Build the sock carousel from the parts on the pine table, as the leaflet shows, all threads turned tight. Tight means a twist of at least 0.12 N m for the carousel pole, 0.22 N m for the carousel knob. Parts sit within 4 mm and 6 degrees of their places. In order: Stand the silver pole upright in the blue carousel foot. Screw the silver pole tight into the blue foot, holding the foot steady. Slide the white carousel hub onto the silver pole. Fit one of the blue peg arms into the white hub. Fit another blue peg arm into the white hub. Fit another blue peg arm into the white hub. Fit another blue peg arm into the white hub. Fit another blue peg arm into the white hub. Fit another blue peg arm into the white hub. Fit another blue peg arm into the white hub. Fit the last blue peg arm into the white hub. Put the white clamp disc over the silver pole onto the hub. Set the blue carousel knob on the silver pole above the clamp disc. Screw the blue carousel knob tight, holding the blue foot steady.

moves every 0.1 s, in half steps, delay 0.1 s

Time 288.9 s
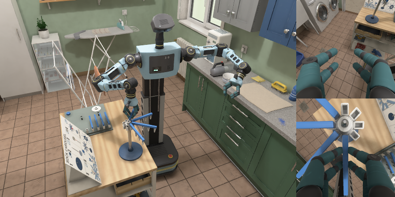C535 R472722517497599488402500522005t519489630i519510631m481510630r481489630e416693567 L638708555447565445428500570034t518525631i519475631m481475631r481525631e645668658

R501498502t500497500i500503500m500503500r500497500
R498494501t500496500i500504500m500504500r500496500
R497468502e497478492
R492444506t500499500r500499500e489454491
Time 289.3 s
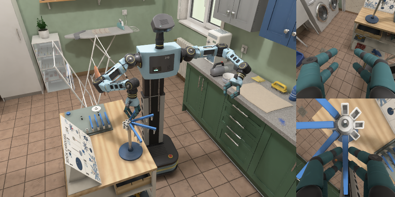C535 R473722517496599488404500529012t519485631i519514631m481514631r481485631e417693566 L638708555447564445428500570034t518525631i519475631m481475631r481525631e645668658

R462440519t500499500i500502500m500502500r500499500e458428517
R428454537i500502500r500499500
R397474551t500499500
R387486556500500497500m500501500r500499500
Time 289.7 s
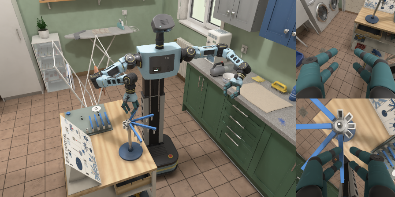C535 R469713519496599488404500529017t519484631i519516631m481516631r481484631e411683568 L638708554447564445428500570034t518525631i519475631m481475631r481525631e645668658

R415494543
R453496524
hold
hold
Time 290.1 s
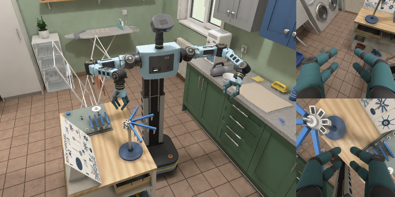C535 R454711527497599488404501529018t519483631i519517631m481517631r481483631e400669585 L637707555447564445428500570034t518525631i519475631m481475631r481525631e645669658

hold
hold
R498498504 B500500499
R501498504 B501501497
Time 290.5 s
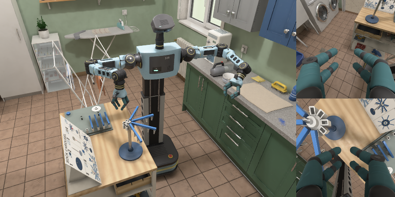C535 R454711526497599488404501528018t519483631i519517631m481517631r481483631e400668585 L638708554447564445428500570034t518525631i519475631m481475631r481525631e645669658

R504500499500498500500 B501501495
R509500496500496500500 B502502493
R511500495 B502502491
R511500495500494500500 B503503489
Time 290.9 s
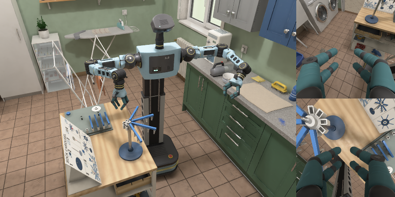C535 R454711526497599488404501529018t519483631i519517631m481517631r481483631e401670585 L637708553446564446429500571034t518525631i519475631m481475631r481525631e645669656

R512500496500494500500 B504503488
R514500495500492500500 B504504486
R517500493500492500500 B504504484
R519500492500492500500 B505505482
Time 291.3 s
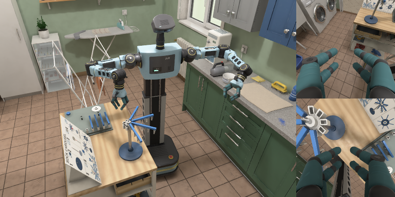C535 R453711526497599488404501529018t519483631i519517631m481517631r481483631e401672585 L636708548444564448432500573034t518525631i519475631m481475631r481525631e647669651

R521500492500492500500 B506505481
R522500489500490500500 B506506480
R525500490500490500500 B506506478
R525498490498488501500 B506506477
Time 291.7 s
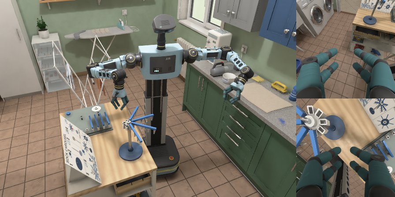C535 R453711526497599489404500529018t519483631i519517631m481517631r481483631e403676585 L633708540442565451436500577034t518525631i519475631m481475631r481525631e650669642

R527498490498488501500 B506506476
R526500489500488500500 B507506476
R528500488499488498500 B507507475
R528500488500488500500 B507507475
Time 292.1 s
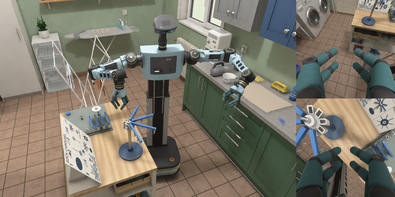C535 R453711527496599488404500529018t519483631i519517631m481517631r481483631e405680586 L629708530438564455441500581034t518525631i519475631m481475631r481525631e653669631

R530500486500488500500 B507507475
R529498489500488500500 B508506475
R528498488499488498500 B507507474
R528500488499488498500 B507507474
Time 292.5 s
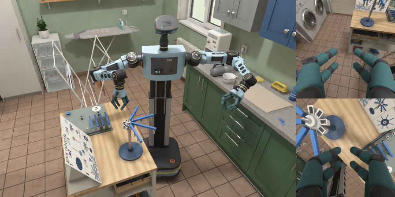C535 R454711526496599489404500529018t519483631i519517631m481517631r481483631e408684586 L624708520435564459447500585034t518525631i519475631m481475631r481525631e655669619

R526500489497488500500 B507507475
R527500490498488501500 B507506476
R526500489500488500500 B507506476
R526498489500488500500 B506506477
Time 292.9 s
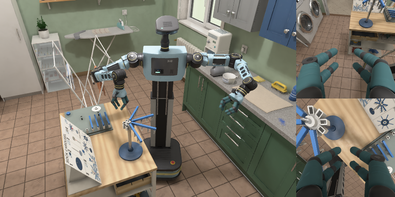C535 R453711526497599488404500529018t519483631i519517631m481517631r481483631e410686588 L618708511432565464453500588034t518525631i519475631m481475631r481525631e656668607

R525498490500490500500 B506506478
R523500491500490500500 B506505480
R521500492500490500500 B506505481
R519500492499490498500 B505505482
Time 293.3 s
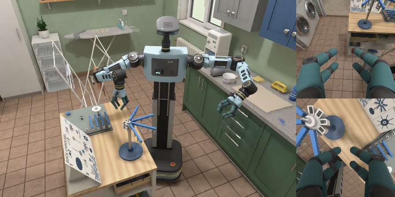C535 R453711526496599489404500529018t519483631i519517631m481517631r481483631e412687588 L613708503430564469459500591034t518525631i519475631m481475631r481525631e657668597

R517500493499492498500 B504505483
R517498496499494498500 B504504486
R515498497500494500500 B504503488
R512498496 B503503489
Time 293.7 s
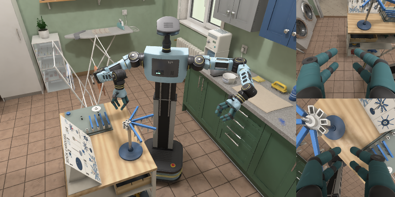C535 R454711526497599488404500528018t519483631i519517631m481517631r481483631e414688589 L608708497429564472463500593034t518525631i519475631m481475631r481525631e657668589

R509500496500496500500 B502502490
R506500498500496500500 B502502493
R506500501 B502501495
hold
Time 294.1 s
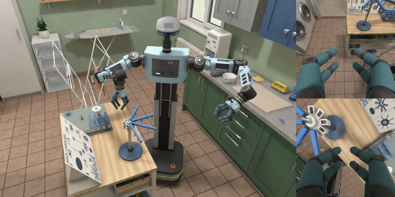C535 R454711526497599489404500529018t519483631i519517631m481517631r481483631e414689589 L605708494428564474466500594034t518525631i519475631m481475631r481525631e656668584

hold
B500501499
R500498503 B500501498
R501498502 B500501497
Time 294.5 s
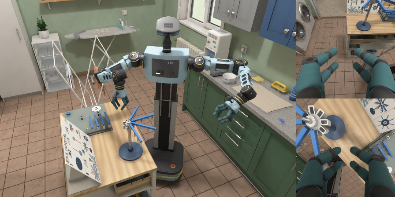C535 R454711526497599489404500528018t519483631i519517631m481517631r481483631e415689589 L605708493428564474467500594034t518525631i519475631m481475631r481525631e656668583

R503498500499498498500 B501501496
R503500498 B501501495
R505500497500496500500 B502501494
R508500497 B502502493
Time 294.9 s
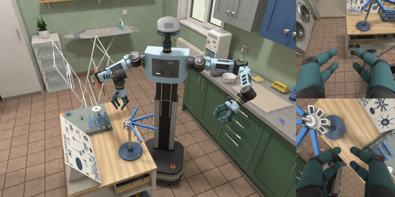C535 R454711526497599489404501529018t519483631i519517631m481517631r481483631e415689589 L604708492428564475468500595034t518525631i519475631m481475631r481525631e656668581

R508500497498496501500 B502503491
R509500496500496500500 B502503490
R510498497500494500500 B502502489
R512498496500494500500 B503503489
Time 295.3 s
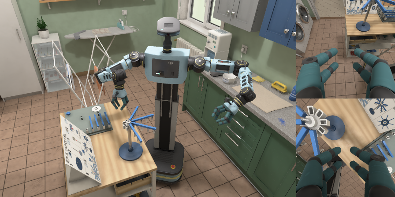C535 R454711526497599488404500529018t519483631i519517631m481517631r481483631e416689590 L601708489427564477470500595034t518525631i519475631m481475631r481525631e656668578

R511500495500494500500 B503503488
R513500494499494498500 B503504486
R514500492499494498500 B503504485
R517498493498492501500 B504504484
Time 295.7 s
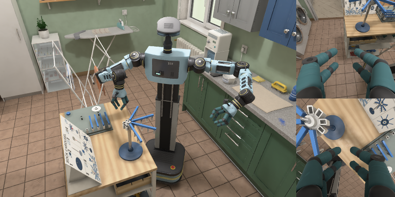C535 R453711526497599489404500529018t519483631i519517631m481517631r481483631e417690590 L597708486426565479473500596034t518525631i519475631m481475631r481525631e655668572

R519498492498492501500 B504504484
R517500490500492500500 B504504483
R517500490500492500500 B504505482
R519500492500492500500 B504505481
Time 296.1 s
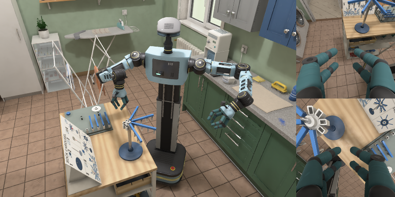C535 R453711526496599488404500529018t519483631i519517631m481517631r481483631e418690591 L592708481426564483478500597034t518525631i519475631m481475631r481525631e654668565

R520498491500490500500 B504505480
R522498489499490498500 B505505480
R522500489499490498500 B505505479
R524500488499490498500 B505506478
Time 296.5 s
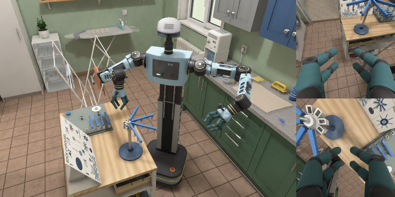C535 R453711527496599489404500529018t519483631i519517631m481517631r481483631e420690593 L586708476425564487483500599034t518525631i519475631m481475631r481525631e652668556

R524500488500490500500 B505506477
R525498487500490500500 B505506477
R525500487500488500500 B506506477
R525500487500488500500 B506506476
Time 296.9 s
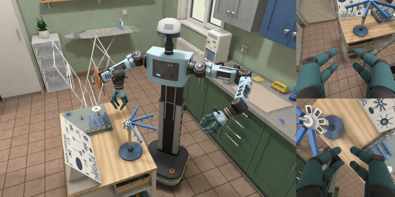C535 R453711527497599489405500530018t519483631i519517631m481517631r481483631e422690594 L578708471424564492490500599034t518525631i519475631m481475631r481525631e649668546

R525500487500488500500 B506506475
R527500486497488500500 B505506475
R528498488497488500500 B506507475
R530498486497488500500 B506507474
